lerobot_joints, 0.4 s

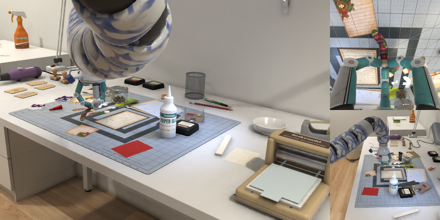R joints -17 18 -24 13 -29 -37 -13, 602 367 40, 0 1 -100, 48 87 1, 12, tips 0 -16 133, 12 8 133, -10 6 132. Torso joints 533. Camera -127 -500 415, 75 58 -32, 62 -78 3
{"j1.pos": -17.1, "j2.pos": 17.9, "j3.pos": -24.4, "j4.pos": 12.5, "j5.pos": -28.5, "j6.pos": -37.1, "j7.pos": -12.6, "grip.pos": 8, "thumb_x.pos": 0.0, "thumb_y.pos": -16.0, "thumb_z.pos": 132.7, "index_x.pos": 12.4, "index_y.pos": 7.7, "index_z.pos": 132.8, "middle_x.pos": -9.6, "middle_y.pos": 6.0, "middle_z.pos": 131.7, "t1.pos": 533.2}

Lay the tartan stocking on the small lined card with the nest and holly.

{"j1.pos": -15.5, "j2.pos": 12.8, "j3.pos": -31.5, "j4.pos": 16.9, "j5.pos": -51.0, "j6.pos": -38.6, "j7.pos": -23.3, "grip.pos": 7, "thumb_x.pos": 0.0, "thumb_y.pos": -15.0, "thumb_z.pos": 131.7, "index_x.pos": 11.5, "index_y.pos": 6.7, "index_z.pos": 131.4, "middle_x.pos": -9.5, "middle_y.pos": 6.1, "middle_z.pos": 131.7, "t1.pos": 532.9}
